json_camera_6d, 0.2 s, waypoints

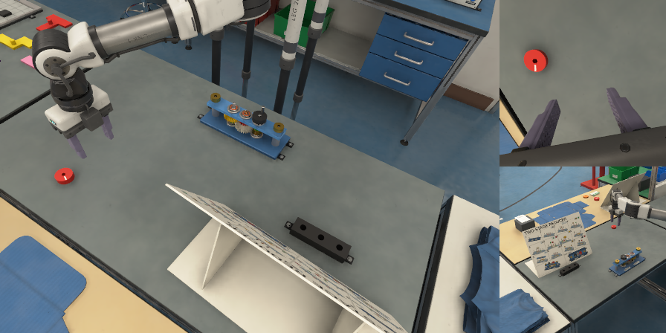R -348 -54 714, -9 60 79, 58 -62 54, 64. Base. Camera 662, 9 -61 -79
{"arm": {"position": [-0.348, -0.054, 0.714], "rotation": [-0.812, -0.505, 0.294, 0.577, -0.616, 0.536], "gripper": 0.064}, "base": [0.000, 0.000, 0.000]}

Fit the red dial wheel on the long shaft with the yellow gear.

{"arm": {"position": [-0.405, -0.023, 0.718], "rotation": [-0.810, -0.506, 0.297, 0.579, -0.607, 0.544], "gripper": 0.064}, "base": [0.000, -0.001, 0.000]}
